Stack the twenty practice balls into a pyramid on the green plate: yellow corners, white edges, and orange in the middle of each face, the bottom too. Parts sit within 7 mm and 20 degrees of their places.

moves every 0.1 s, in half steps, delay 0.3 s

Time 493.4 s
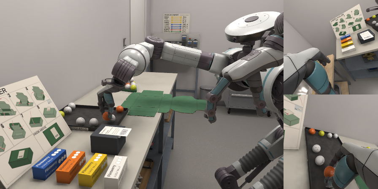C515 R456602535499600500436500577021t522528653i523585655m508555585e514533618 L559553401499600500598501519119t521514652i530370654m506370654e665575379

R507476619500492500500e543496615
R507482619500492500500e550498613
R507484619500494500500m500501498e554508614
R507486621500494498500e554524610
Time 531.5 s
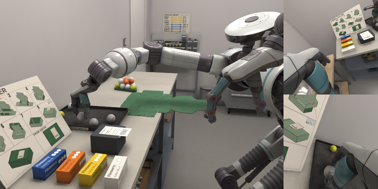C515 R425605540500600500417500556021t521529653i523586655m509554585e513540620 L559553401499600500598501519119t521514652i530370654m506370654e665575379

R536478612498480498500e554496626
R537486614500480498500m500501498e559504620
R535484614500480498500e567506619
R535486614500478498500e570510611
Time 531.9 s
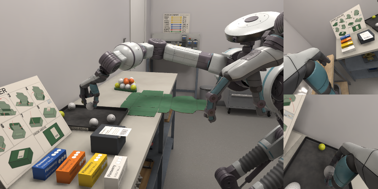C515 R432599562499600500410499544021t521529653i523586655m509554581e521537646 L559552402499600500598501519119t521514652i530370654m506370654e665575379

R535488614498478498500e576512608
R536488612498480498500
R535490614500480500500
R535490614500480500500
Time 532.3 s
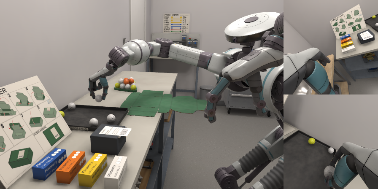C515 R440596584500600500405500531021t521529653i523586655m509555579e534538670 L559553402499600501598501519119t521514652i530370654m506370654e665575379

R535492614500478500500e591520583
R536492612500478498500
R536492612500480498500
R536492612498480498500
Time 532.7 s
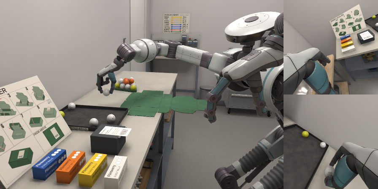C515 R447594607499600500401499516021t521529653i523586655m509555579e551543690 L559553402499600501598501519119t521514652i530370654m506370654e665575379

R535494614498480500500
R535496616500480500500
R535496614500480500500e583524540
R534496612500478498500
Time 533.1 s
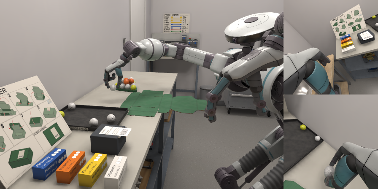C515 R454592630500600500400500501021t521529653i523586655m509555579e569548704 L559552402499600500598501519119t521514652i530370654m506370654e665575379

R534494612500478500500
R535498614500480500500
R535496614500480500500
R535498614500480498500
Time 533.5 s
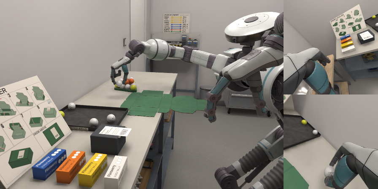C515 R462591653500600500401500487021t521529653i523586655m509555579e586554713 L559552402499600500598501519119t521514652i530370654m506370654e665575379

R533498614500480498500
R534498612500480498500
R534498610500480500500
R533502602500480500500e526514502
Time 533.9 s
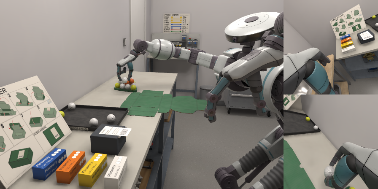C515 R469591676500600500404500472021t521529653i523586655m509555579e600559717 L559552402499600500598501519119t521514652i530370654m506370654e665575379

R526504583500480500500e514510501
R518504560500484498500e504506498
R507502531502490498500e500500498
R503502510t502512498m500501500e498500498
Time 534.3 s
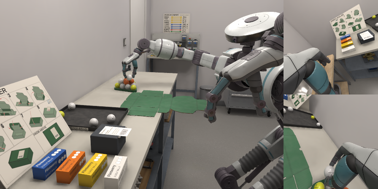C515 R476591697499600500409499459021t521529653i523586655m509555579e608562719 L559552402499600500598501519119t521514652i530370654m506370654e665575379

hold
hold
hold
R504524500
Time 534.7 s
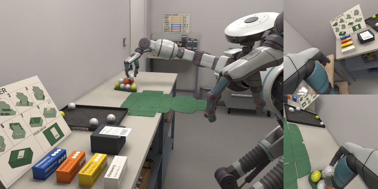C515 R479592706500600500413500451021t521529653i523586655m509555579e609562719 L559552402499600500598501519119t521514652i530370654m506370654e665575379

R506546501498500500500t501509498i500492498
R506552501t500503500i500497500
R500540502t500499500i500501500
R500528502
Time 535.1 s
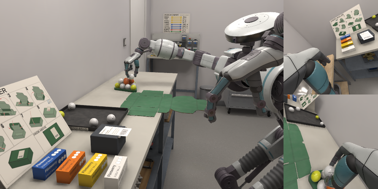C515 R479593705500600500413500452021t522529653i523586655m509556579e609563719 L559552402499600500598501519119t521514652i530370654m506370654e665575379

R498518502t500499500
R500508502t500499500i500501500
Rt500496500i500504500m500500501
Rt500495500i499506500m500499506
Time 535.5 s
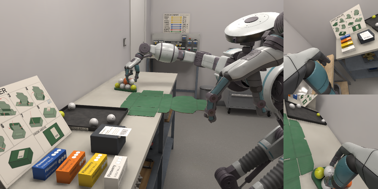C515 R479602706500600499413500452024t522528654i523588655m509556579e611563719 L559552402499600500598501519119t521514652i530370654m506370654e665575379

R500498500m500498509
R500486500i499502500m500499509
R499472494m499500507
R493466465500502500500i500499500m499501505
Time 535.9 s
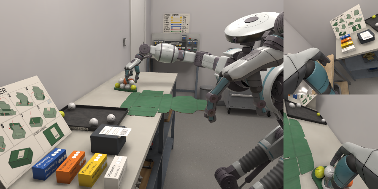C515 R479603706500600499413500452028t522525654i522592655m509555581e611563719 L559552402499600500598501519119t521514652i530370654m506370654e665575379

R484466432
R479474404502504500500
R476484391502506500500
R474490387500508500500
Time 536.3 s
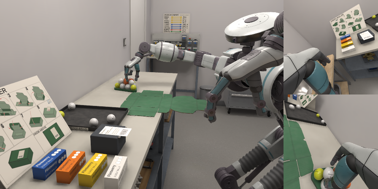C515 R479598704500600499412500452031t522523654i522594655m508554591e610563719 L559552402499600500598501519119t521514652i530370654m506370654e665575379

R475494385498508500500
R475496385498508500500
R475498385500506500500
R477500385500506500500e447482485
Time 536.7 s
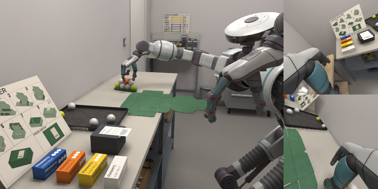C515 R474594683500600500410501456031t522523654i522593655m508555592e604561718 L559553401499600500598501519119t521514652i530370654m506370654e665575379

R475500385498506502500e447476483 Le500500500
R475500385498508502500e444476479
R476502387500508502500e438476474
R477504385500506500500e433472470
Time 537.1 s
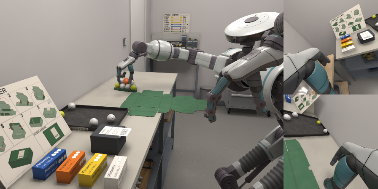C515 R469594660501600500408501460031t522523654i522593655m508555592e594558716 L559552402499600500598501519119t521514652i530370654m506370654e665575379

R475502385500506500500
R475504385500508500500
R475506385500508502500
R474506387500506502500
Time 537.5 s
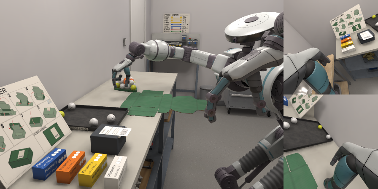C515 R464594637500600500406500465031t522523654i522593655m508555592e582552711 L559552402499600500598501519119t521514652i530370654m506370654e665575379

R474506387500506500500e423476447
R474506387500508500500e423468441
R477506385500508502500
R477506385500506502500
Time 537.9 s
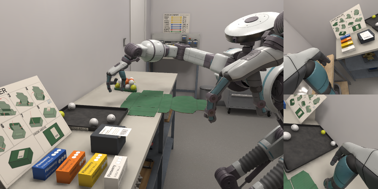C515 R458595614500600500405500470031t522523654i522593655m508555592e566547702 L559552402499600500598501519119t521514652i530370654m506370654e665575379

R477508385500506500500e425482427
R474508387498508500500e427480421
R475508385500508502500e430478415
R474512387500508502500e432486411
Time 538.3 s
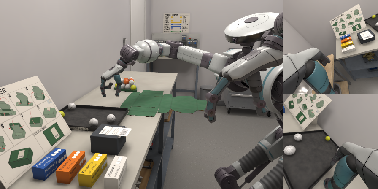C515 R453596591500600500403500475031t522523654i522593655m508555592e550542689 L559552402499600500598501519119t521514652i530370654m506370654e665575379

R475508385500506502500e436490410
R474512387500506500500e439494404
R474514387500506502500e443494400
R476514391500508502500e449496401
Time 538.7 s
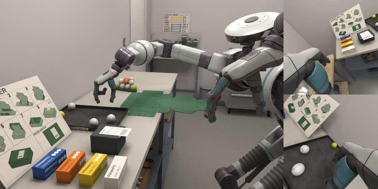C515 R448598568501600500402501480031t522523654i522593655m508555592e535538672 L559552402499600500598501519119t521514652i530370654m506370654e665575379

R479514400500508502500e458498410
R483518420500506502500e469502427
R487518445500506502500
R493512471
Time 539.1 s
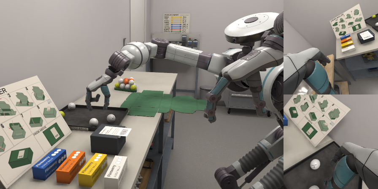C515 R442601546501600500401501485031t522523654i522593655m508555592e524537652 L559552402499600500598501519119t521514652i530370654m506370654e665575379

hold
hold
R502500502
hold
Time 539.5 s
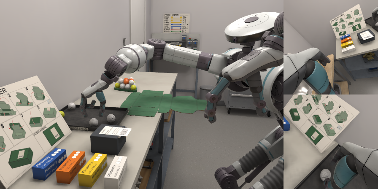C515 R440604533500600500401500489031t522523654i522593655m508555592e518538639 L559553401499600500598501519119t521514652i530370654m506370654e665575379

R502514500
R504538502
R504550502t499505500i500495500
R502542502t500508500i501491500
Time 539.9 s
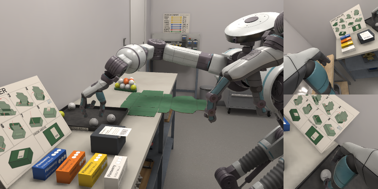C515 R440604533500600500401500489031t522523654i522593655m508555592e518538639 L560552402499600500598501519119t521514652i530370654m506370654e665575379

R500520500t500511500e500506502
Rt500505500i501493500e500500500
Rt500502499i500495499
Rt500506498i501491498m500500498
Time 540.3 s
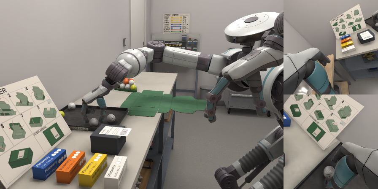C515 R440612533500600500401500489025t521527654i522589655m508555592e518542640 L559553402499600500598501519119t521514652i530370654m506370654e665575379

R498494502t501510497i502487497m500500496
R500480502t501512497
R502464516t501513498m500500496
R508452545500504500500t501512498m500500496e520474540
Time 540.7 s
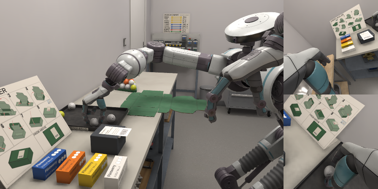C515 R441612533500600500401500489022t521528654i522587655m508555592e518542640 L560552402499600500598501519119t521514652i530370654m506370654e665575379

R513448578500506500500e530474563
R519456600500510500500m501500496e540478582
R520464612500510498500e546486589
R519472614500512498500m500500496e548492587
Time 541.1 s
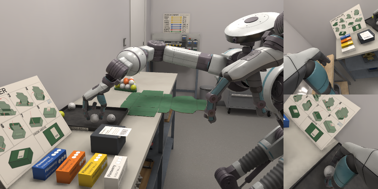C515 R441607537500600500400500490021t521529653i523586655m508555587e520539643 L559553401499600500598501519119t521514652i530370654m506370654e665575379

R519476616500512498500e552500587
R521480617500512498500m500500497e556502586
R521482618500510498500e559504582
R521480617500510498500t502512498m500501498e563504580
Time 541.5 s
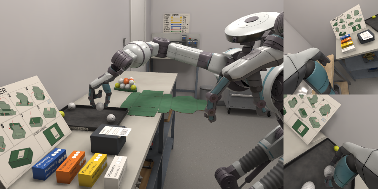C515 R445599558500600500400500497022t521529653i523586655m509555582e529536660 L559552402499600500598501519119t521514652i530370654m506370654e665575379

R519482616502512498500e561510574
R519484618502512500500e564512570
R519486616502512500500e566516568
R521486618500512498500e568514565
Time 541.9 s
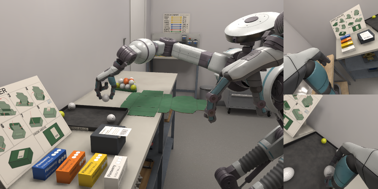C515 R449595582500600499400500505022t521529653i523586655m509555579e541537678 L559552402499600500598501519119t521514652i530370654m506370654e665575379

R521486617500512498500e569518561
R519486618500510500500e571518557
R519488618502510500500e569524553
R519488618502512498500e568526549
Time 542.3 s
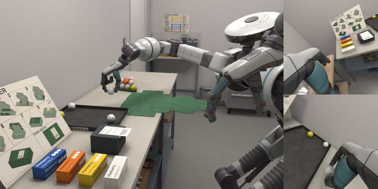C515 R453592605500600499401500513022t522529653i523586655m509556579e554540692 L559552402499600500598501519119t521514652i530370654m506370654e665575379

R521490617500512498500e566522542
R519490616500512500500e566526540
R519488616500512500500e561536536
R519490618502512500500e561534532
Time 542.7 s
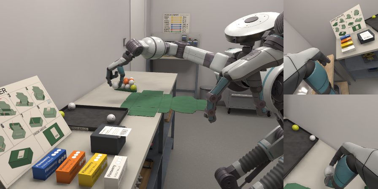C515 R458589629500600500402500521022t522529653i523586655m509556579e569545703 L559552402499600500598501519119t521514652i530370654m506370654e665575379

R521492620502512498500
R521490618502510500500
R521490617500510500500
R521492617500512500500
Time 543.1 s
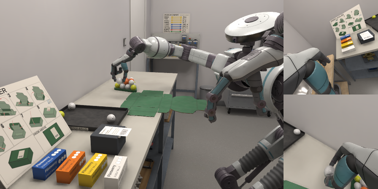C515 R462587653500600499404500529022t522529653i523586655m509556579e582551710 L560553402499600500598501519119t521514652i530370654m506370654e665575379

R519492618500512500500
R519494618502512500500
R519494618502512500500
R521494618502512500500
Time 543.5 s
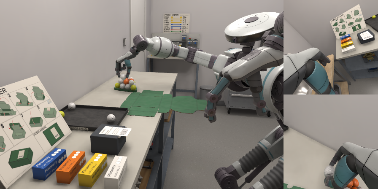C515 R466585677500600499407500536022t522529653i523586655m509556579e594556715 L560552402499600500598501519119t521514652i530370654m506370654e665575379

R519494614500512500500
R520496610500512500500
R517498596502510500500
R513502576502510500500
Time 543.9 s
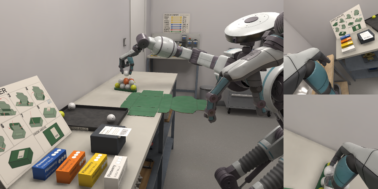C515 R470584701500600499410500543022t522529653i523586655m509556579e602559718 L559552402499600500598501519119t521514652i530370654m506370654e665575379

R508502547502508500500
hold
R500500504
hold
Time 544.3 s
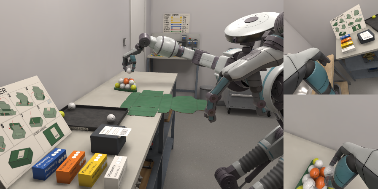C515 R474584721500600499413501550022t522529653i523586655m509556579e607561719 L559552402499600500598501519119t521514652i530370654m506370654e665575379

hold
R500520498
R500540498t501509498i500491498
R502548500t500503500i500497500
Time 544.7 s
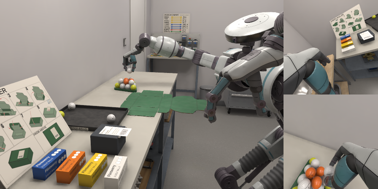C515 R474584723500600500414500552022t522529653i523586655m509556579e608561719 L559553402499600500598501519119t521514652i530370654m506370654e665575379

R500540500t500499500i500501500
R500528500
R500518500t500499500i500501500
hold
